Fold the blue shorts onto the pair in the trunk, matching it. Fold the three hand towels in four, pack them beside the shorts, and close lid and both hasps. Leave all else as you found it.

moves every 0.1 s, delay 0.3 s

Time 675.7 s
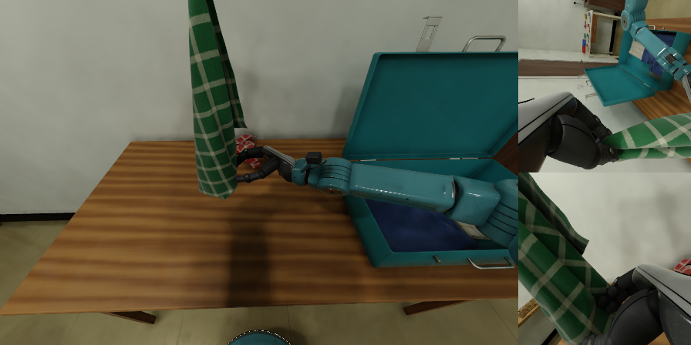C545 R487576330406521473473500596042t515518624i521575626m504575625e602559288 L480489334498575567400500497000t514460625i521449626m504450625e418510296 E500546

R495500496
R496500497
hold
hold
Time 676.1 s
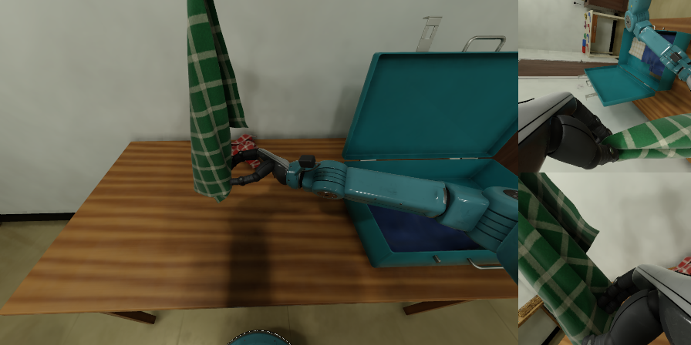C545 R483576328406521474473500596042t515518624i521575626m504575625e601563287 L480489334498575567400500497000t514460625i521449626m504450625e418510296 E500546

hold
hold
hold
hold
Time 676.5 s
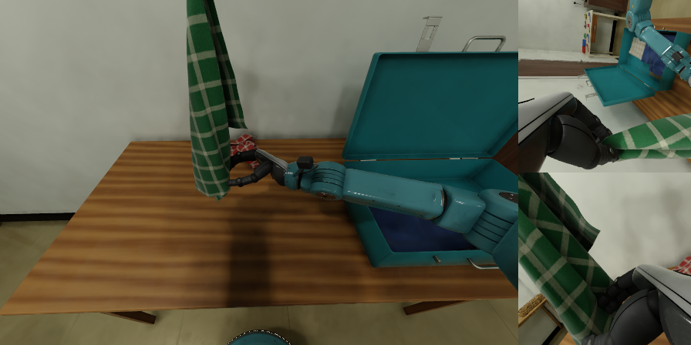C545 R483577328406521474473500596042t515518624i521575626m504575625e600564287 L480489334498575567400500497000t514460625i521449626m504450625e418510296 E500546

hold
hold
R500500501t500497500i500503500m500503500
R499500502
R499500503
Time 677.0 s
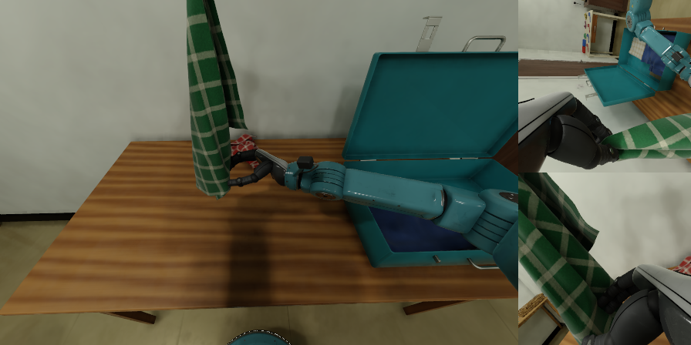C545 R483577328406521474473500596042t515518624i521575626m504575625e600564287 L480489334498575567400500497000t514460625i521449626m504450625e418510296 E500546

R499500504
R499500504
R499500505
R499500505
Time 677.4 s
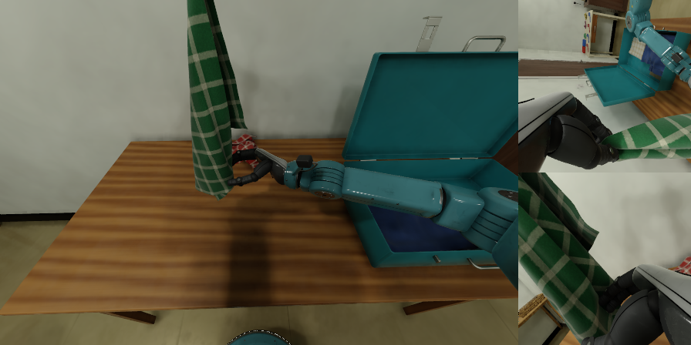C545 R482576329406520474473500596047t515516624i521578626m504578625e600564288 L480489334498575567400500497000t514460625i521449626m504450625e418510296 E500546

R498500504
R498501503
R499500503
hold
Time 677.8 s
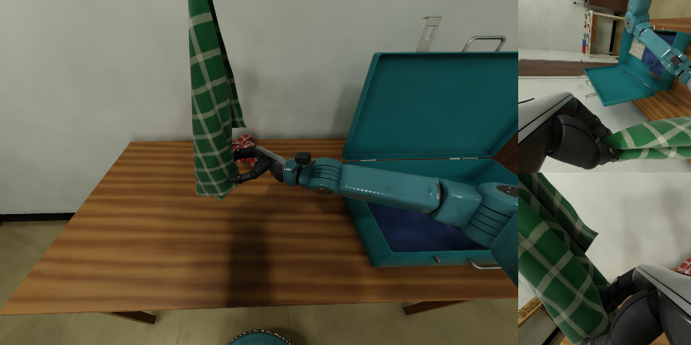C545 R482576331406520474473500596047t515516624i521578626m504578625e599562289 L480489334498575567400500497000t514460625i521449626m504450625e418510296 E500546

hold
hold
hold
hold
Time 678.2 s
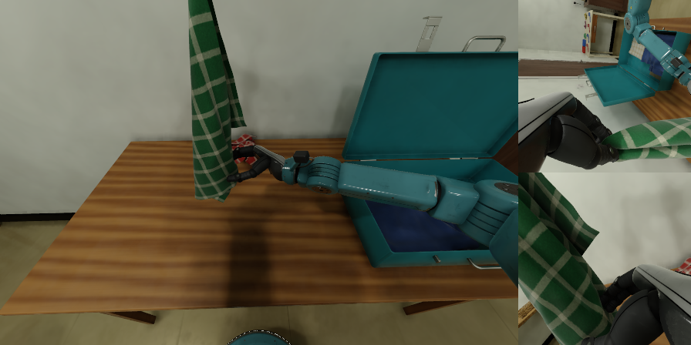C545 R482577332406521474473500596047t515516624i521578626m504578625e598561290 L480489334498575567400500497000t514460625i521449626m504450625e418510296 E500546

hold
hold
hold
hold
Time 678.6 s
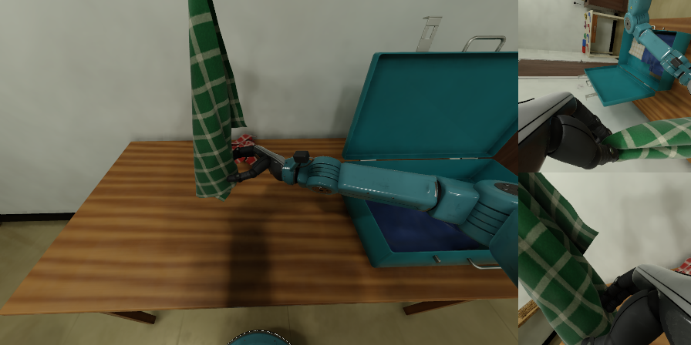C545 R482577332406521474473500596047t515516624i521578626m504578625e598561290 L480489334498575567400500497000t514460625i521449626m504450625e418510296 E500546

hold
hold
hold
hold
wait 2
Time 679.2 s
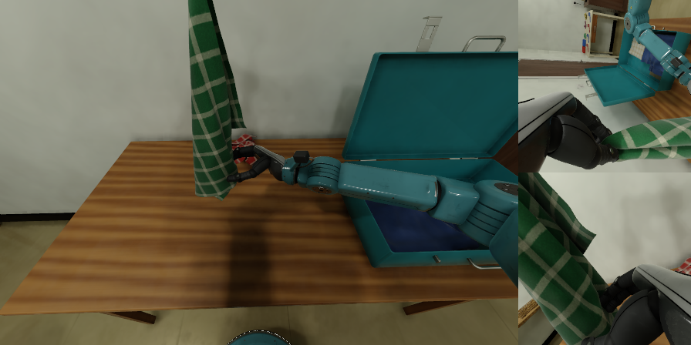C545 R482577332406521474473500596047t515516624i521578626m504578625e598561290 L480489334498575567400500497000t514460625i521449626m504450625e418510296 E500546

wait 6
R502500499t500498500i500502500m500502500
R504500498t500492500i500508500m500508500
R506500498t500487500i500513500m500513500
R507499497t500488500
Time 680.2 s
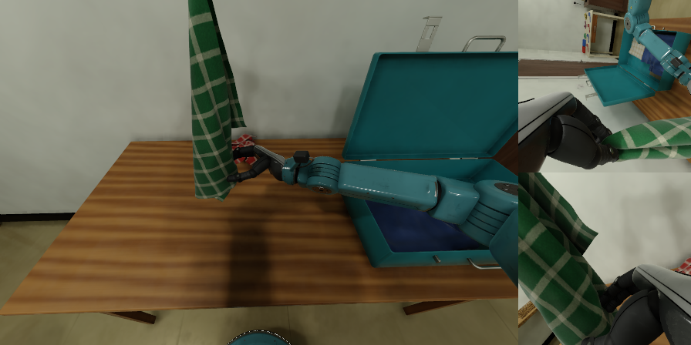C545 R482577332406521474473500596047t515516624i521578626m504578625e598561290 L480489334498575567400500497000t514460625i521449626m504450625e418510296 E500546

R507499497500500499500
R507499498
R508500498
R508500498
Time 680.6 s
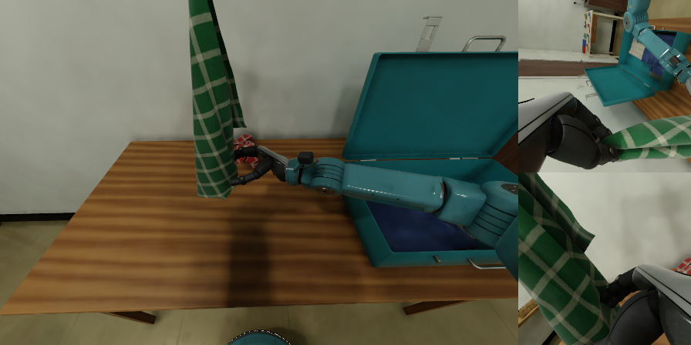C545 R484576331406521474473500596069t515505624i521589626m504589625e600561289 L480489334498575567400500497000t514460625i521449626m504450625e418510296 E500546

R508499499
R508499500
R508499500
R508500500
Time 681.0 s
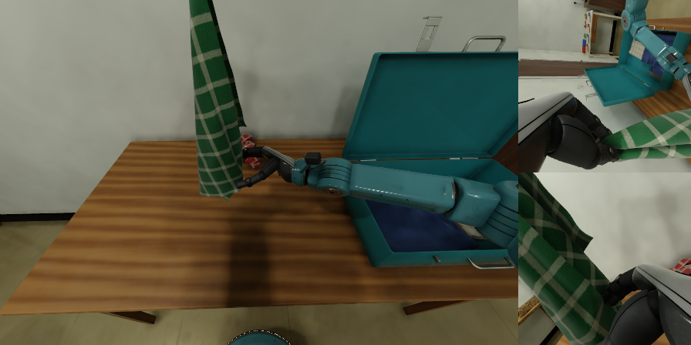C545 R487576330406521474473500596074t515502624i521591626m504591625e603559287 L480489334498575567400500497000t514460625i521449626m504450625e418510296 E500546

R508499500
R508499501
R508500501
R507500501
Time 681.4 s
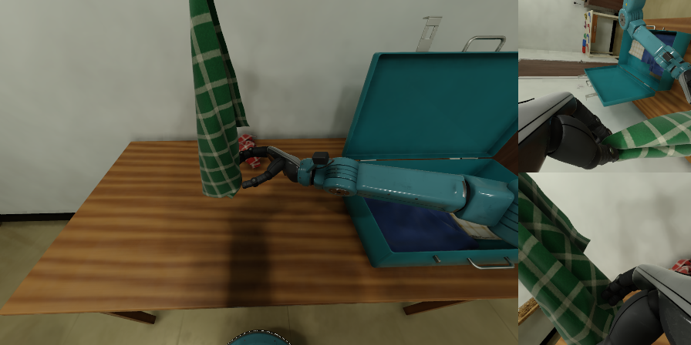C545 R490576330406521474473500596075t515502624i521591626m504591625e605556286 L480489334498575567400500497000t514460625i521449626m504450625e418510296 E500546

R507500501
R506499501
R505500501
R503500500
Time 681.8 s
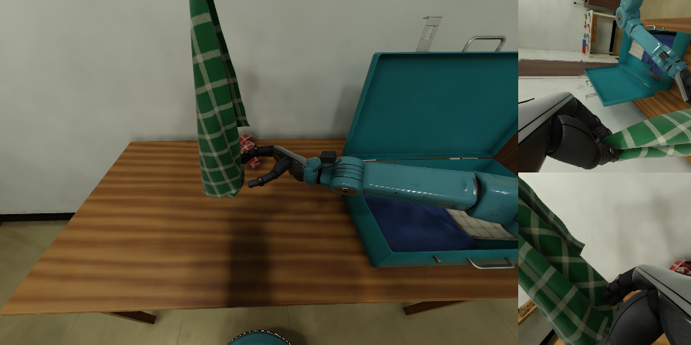C545 R494576330406521474473500596075t515502624i521591626m504591625e607554286 L480489334498575567400500497000t514460625i521449626m504450625e418510296 E500546

R502500500
hold
hold
hold
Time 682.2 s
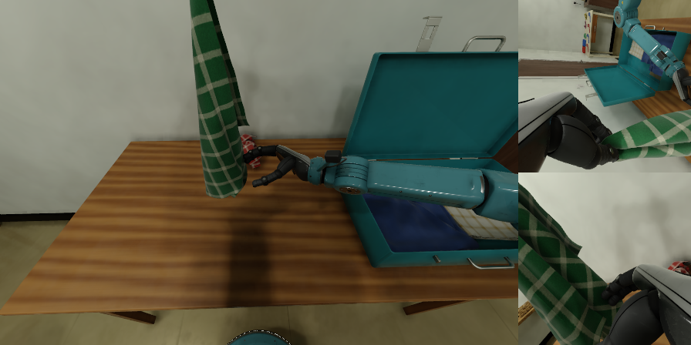C545 R496576331406521474473500596075t515502624i521591626m504591625e609552285 L480489334498575567400500497000t514460625i521449626m504450625e418510296 E500546

hold
hold
hold
hold
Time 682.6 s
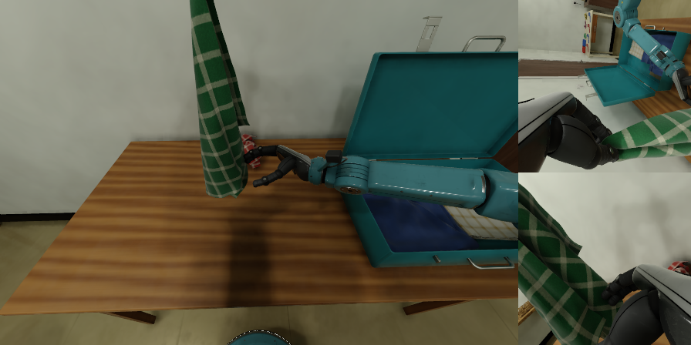C545 R496576331406521474473500596075t515502624i521591626m504591625e609551285 L480489334498575567400500497000t514460625i521449626m504450625e418510296 E500546

hold
hold
hold
hold
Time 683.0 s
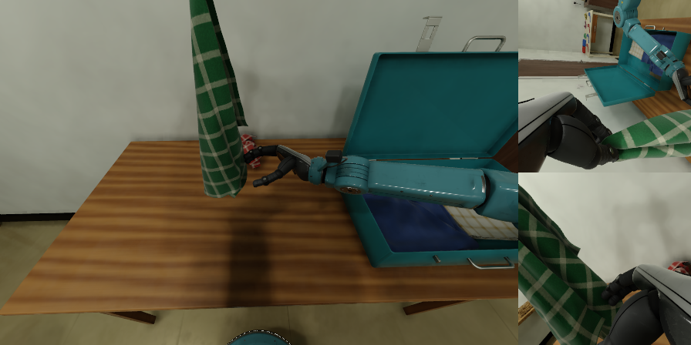C545 R496576331406521474473500596075t515502624i521591626m504591625e609551285 L480489334498575567400500497000t514460625i521449626m504450625e418510296 E500546

hold
hold
hold
hold
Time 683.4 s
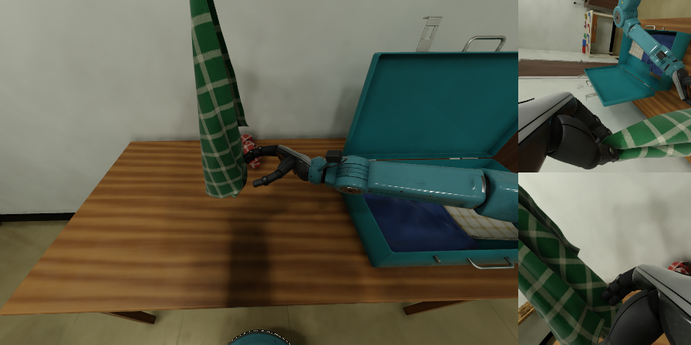C545 R496576331406521474473500596075t515502624i521591626m504591625e609551285 L480489334498575567400500497000t514460625i521449626m504450625e418510296 E500546

hold
R498500500
R496500501
R493500501
R491500501
R491501501
R491501501
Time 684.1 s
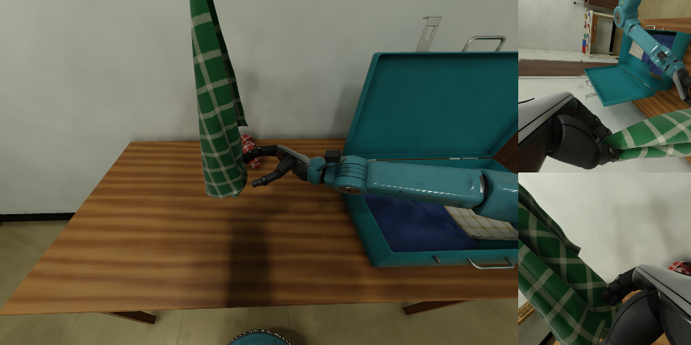C545 R495576331406521474473500596075t515502624i521591626m504591625e608552286 L480489334498575567400500497000t514460625i521449626m504450625e418510296 E500546

R491500500
R491500500
R491501499
R491501499500500501500
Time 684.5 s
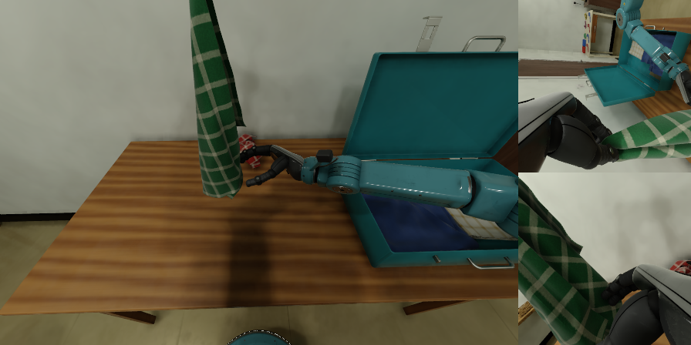C545 R492576331406521473473500596075t515502624i521591626m504591625e605554287 L480489334498575567400500497000t514460625i521449626m504450625e418510296 E500546

R491501499
R492500498
R492501497
R493501497
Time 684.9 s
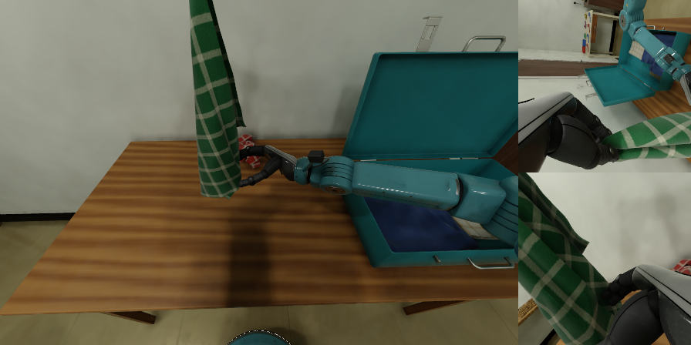C545 R488576331406521473473500596075t515502624i521591626m504591625e603558288 L480489334498575567400500497000t514460625i521449626m504450625e418510296 E500546

R495501498
R497500498
R498500499
hold
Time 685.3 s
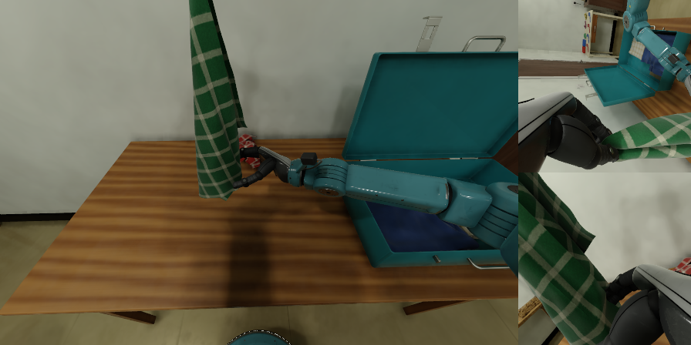C545 R484576330406521473473500596075t515502624i521591626m504591625e601561288 L480489334498575567400500497000t514460625i521449626m504450625e418510296 E500546

hold
R500500500
hold
hold
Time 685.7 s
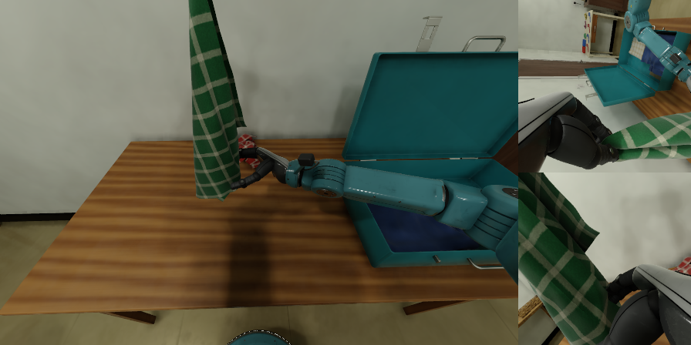C545 R483576329406521473473500596075t515502624i521591626m504591625e600562288 L480489334498575567400500497000t514460625i521449626m504450625e418510296 E500546

hold
hold
Rt500503500i500498500m500497500
R499500499t500509500i500492500m500492500
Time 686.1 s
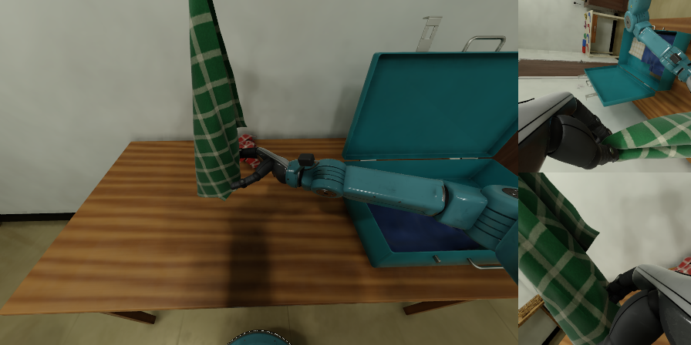C545 R483576329406521473473500596075t515502624i521591626m504591625e600562288 L480489334498575567400500497000t514460625i521449626m504450625e418510296 E500546

R498500499t500512500i500489500m500488500
R498500499t500512500i500489500m500488500
R498501499t500511500i500489500m500488500
R498501499t500510500i500488500m500488500
R498501499t500509500i500488500m500488500
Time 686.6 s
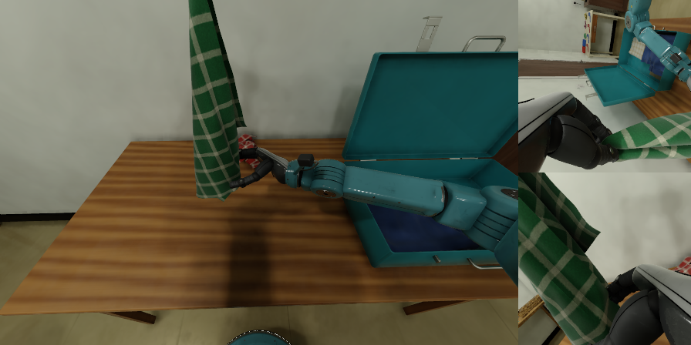C545 R483576329406521473473500596061t515508624i521585626m504585625e600563288 L480489334498575567400500497000t514460625i521449626m504450625e418510296 E500546

R498500499t500509500i500487500m500488500
R498500498t500510500i500494500m500495500
R498500498t500510500i500494500m500495500
R498500498t500502499i500496499m500498499
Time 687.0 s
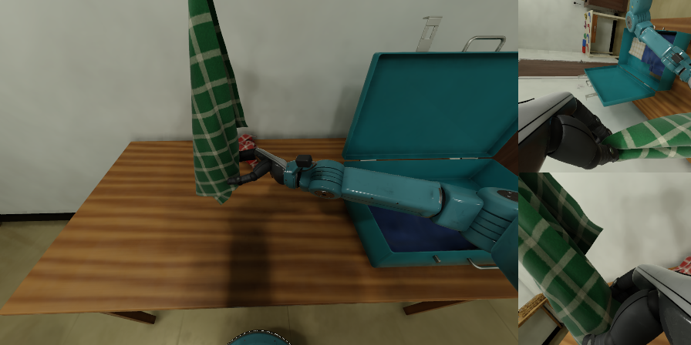C545 R482577329406521473473500596034t515521624i521571626m504570626e599564288 L480489334498575567400500497000t514460625i521449626m504450625e418510296 E500546

R498500498t501505498i500493498m500495499
R499501498t501507498i500491498m500494499
R499501498m500495499
R500500498
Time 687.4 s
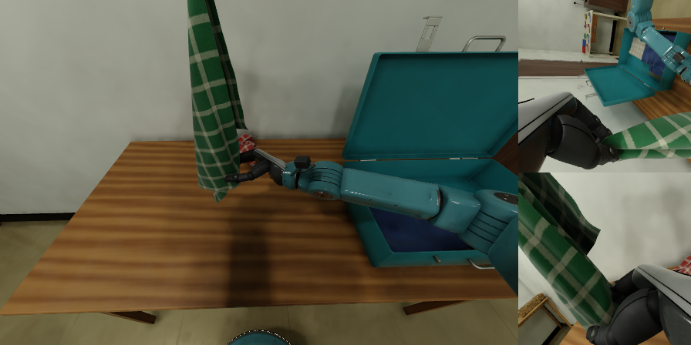C545 R481577328406521474473500596016t515531624i521562626m504562625e599565288 L480489334498575567400500497000t514460625i521449626m504450625e418510296 E500546

R500500497t500503499m500498499
R500500498t500501500m500498500
R500500498t500498501i500501501
R500499498t499496501m500500501
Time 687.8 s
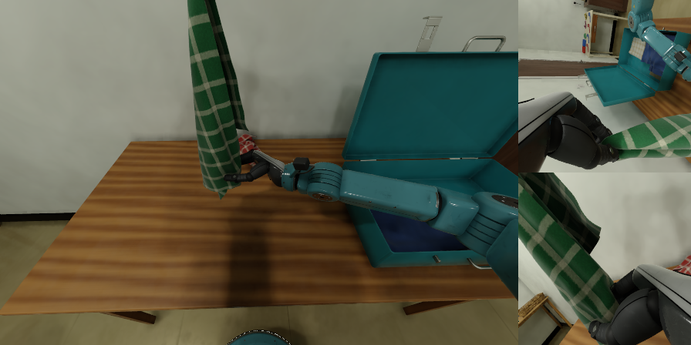C545 R481577327406521473473500596003t516537623i521554624m504557624e599566287 L480489334498575567400500497000t514460625i521449626m504450625e418510296 E500546

R501500497m500500501
R501500497
R501500497
R501500498t500499501
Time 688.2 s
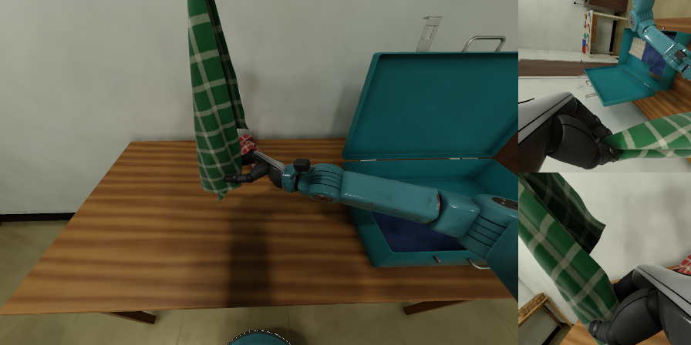C545 R481577326406521474473500596003t516536623i521554624m504555624e599567286 L480489334498575567400500497000t514460625i521449626m504450625e418510296 E500546

R501500498t500498501i500501500
hold
R501500499
R501500499
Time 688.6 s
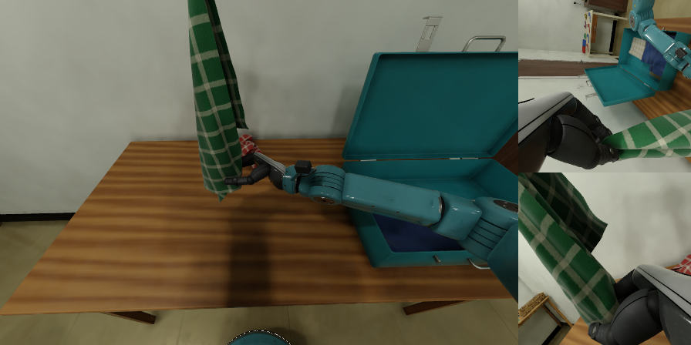C545 R481577325406521473473500596006t515534623i521554625m504555625e599568286 L480489334498575567400500497000t514460625i521449626m504450625e418510296 E500546

hold
R500500499i500500501
hold
hold
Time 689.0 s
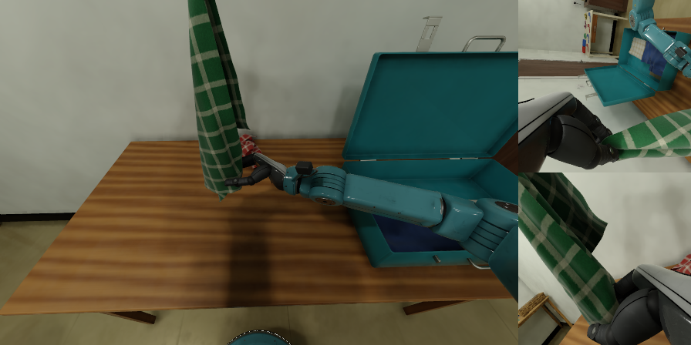C545 R482577325406521474473500596008t515532624i521555625m504555625e600568285 L480489334498575567400500497000t514460625i521449626m504450625e418510296 E500546

Ri500499500
Rm500499500
hold
R501500500t500501500
R503499499
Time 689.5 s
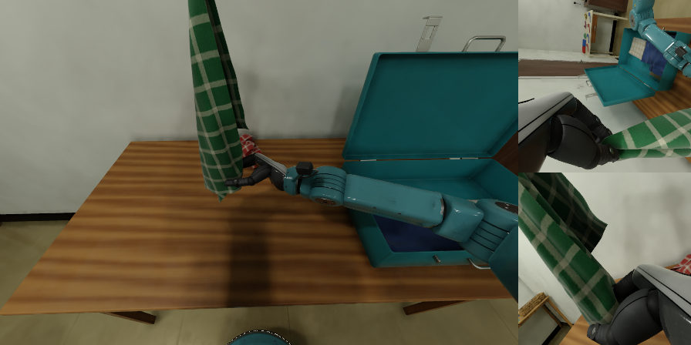C545 R482577324406521474473500596008t515532624i521555626m504555625e600568285 L480489334498575567400500497000t514460625i521449626m504450625e418510296 E500546

R505499499
R506499498i500499500
R507499498
R507499499
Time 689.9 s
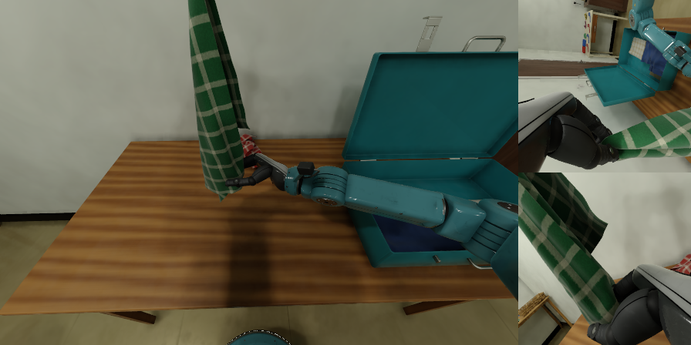C545 R483577324406521474473500596006t515533624i521555626m504554625e600568285 L480489334498575567400500497000t514460625i521449626m504450625e418510296 E500546

R507499500
R507499500m500499500
R508499499499500500500
R508500499
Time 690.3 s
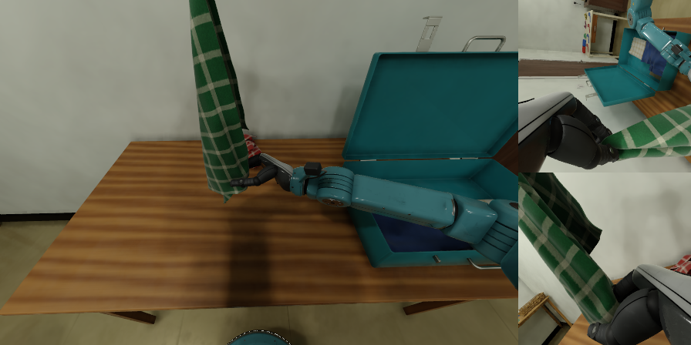C545 R485576324406521474473500596006t515533624i521554626m504554625e603567284 L480489334498575567400500497000t514460625i521449626m504450625e418510296 E500546

R508500500
R507499501t500501500
R507499501
R507499501
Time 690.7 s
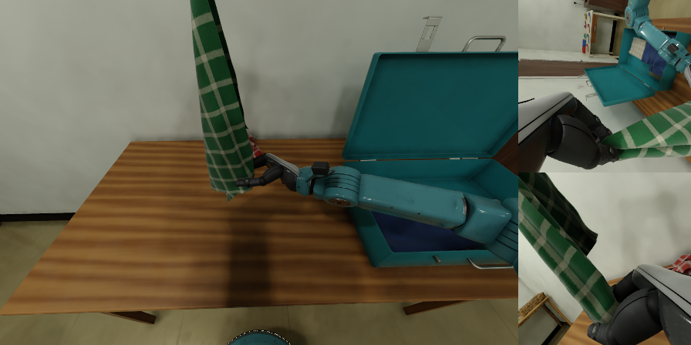C545 R489576323406520473473501596005t515533624i521554626m504554625e606564283 L480489334498575567400500497000t514460625i521449626m504450625e418510296 E500546

R508499501
R507500500i500499500
R507500501
R506499501
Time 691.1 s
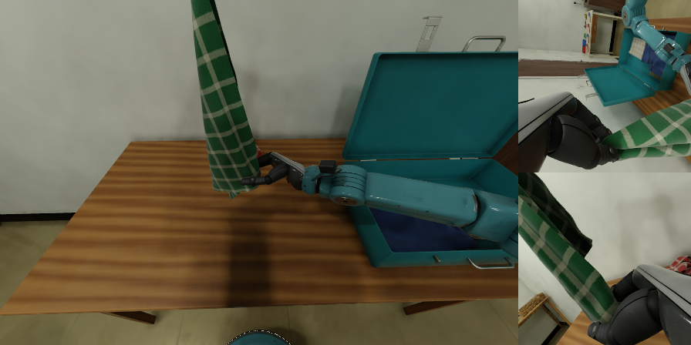C545 R492575324406520474473501596004t515534624i521554626m504554625e608561282 L480489334498575567400500497000t514460625i521449626m504450625e418510296 E500546

R505499501
R503500501
R502500501
hold
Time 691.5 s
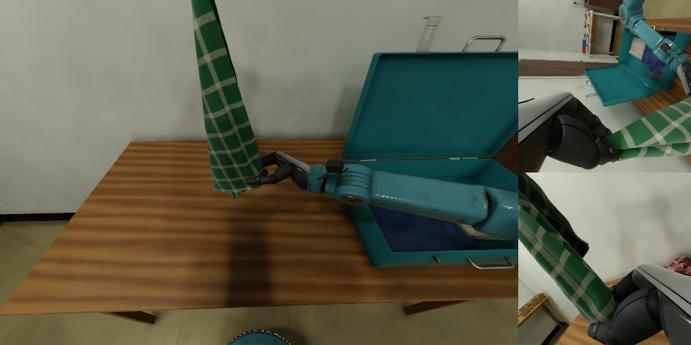C545 R495575324406520473473501596004t515534624i521553626m504554625e610559281 L480489334498575567400500497000t514460625i521449626m504450625e418510296 E500546

hold
hold
hold
hold
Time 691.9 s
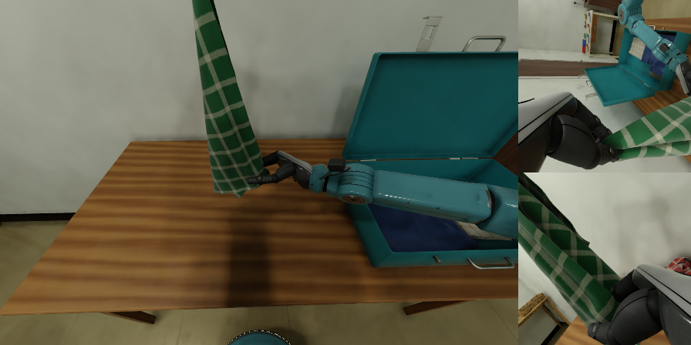C545 R495575324406520473473501596004t515534624i521553626m504554625e611557281 L480489334498575567400500497000t514460625i521449626m504450625e418510296 E500546

hold
hold
hold
hold
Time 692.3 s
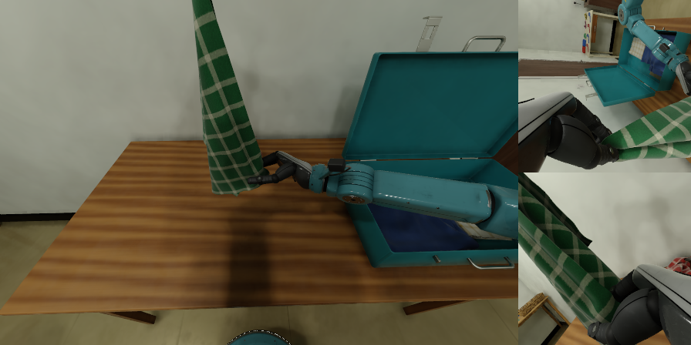C545 R495575324406520473473501596004t515534624i521553626m504554625e611557281 L480489334498575567400500497000t514460625i521449626m504450625e418510296 E500546

hold
hold
hold
hold
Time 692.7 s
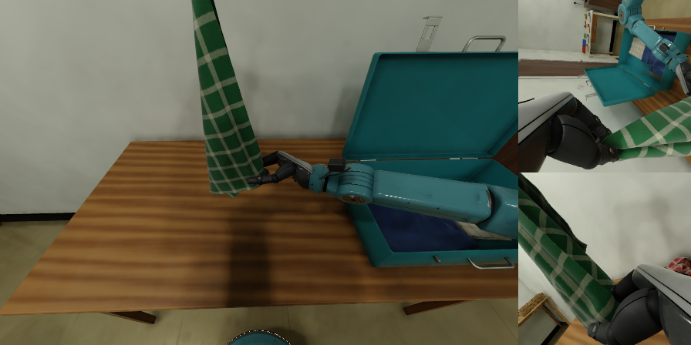C545 R495575324406520473473501596004t515534624i521553626m504554625e611557281 L480489334498575567400500497000t514460625i521449626m504450625e418510296 E500546

hold
hold
hold
hold
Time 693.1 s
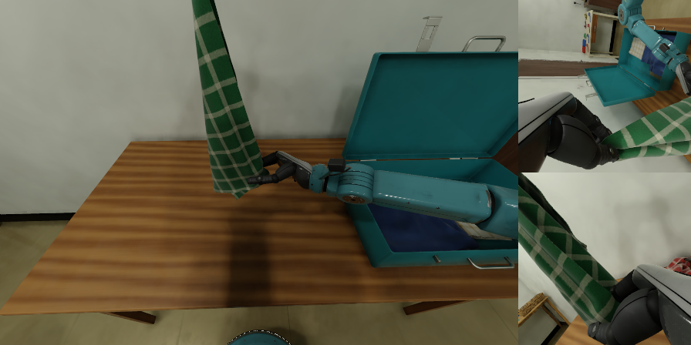C545 R495575324406520473473501596004t515534624i521553626m504554625e611557281 L480489334498575567400500497000t514460625i521449626m504450625e418510296 E500546

hold
hold
hold
hold
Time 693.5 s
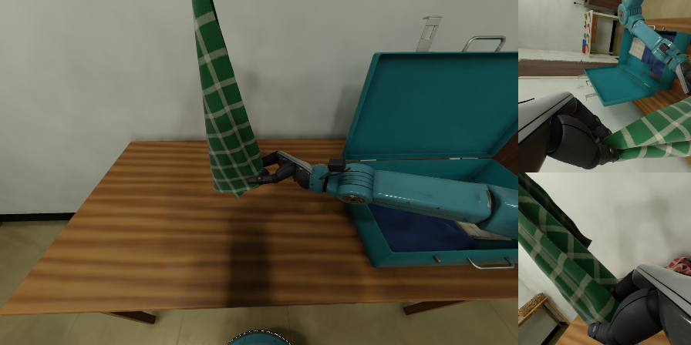C545 R495575324406520473473501596004t515534624i521553626m504554625e611557281 L480489334498575567400500497000t514460625i521449626m504450625e418510296 E500546

hold
hold
hold
hold
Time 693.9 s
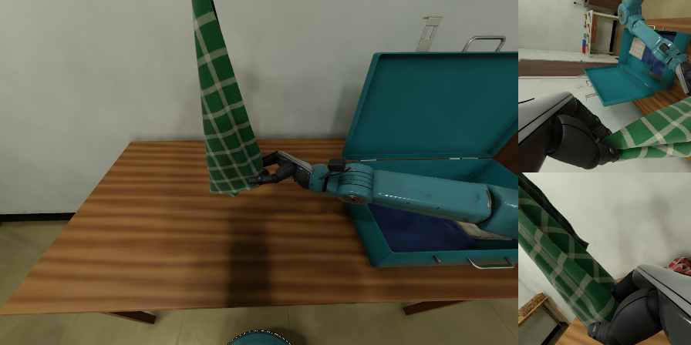C545 R495575324406520473473501596004t515534624i521553626m504554625e611557281 L480489334498575567400500497000t514460625i521449626m504450625e418510296 E500546

hold
hold
hold
hold
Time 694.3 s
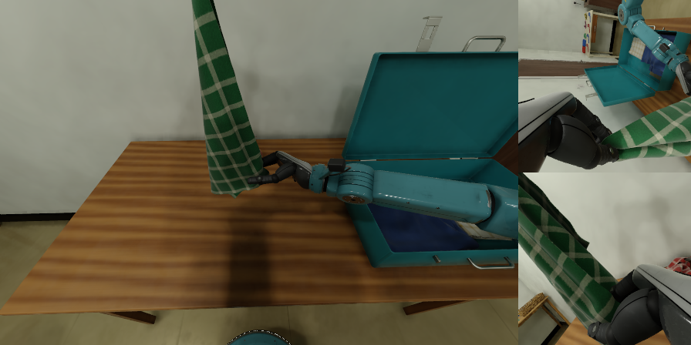C545 R495575324406520473473501596004t515534624i521553626m504554625e611557281 L480489334498575567400500497000t514460625i521449626m504450625e418510296 E500546

hold
R502500500
R503500500
R505499501
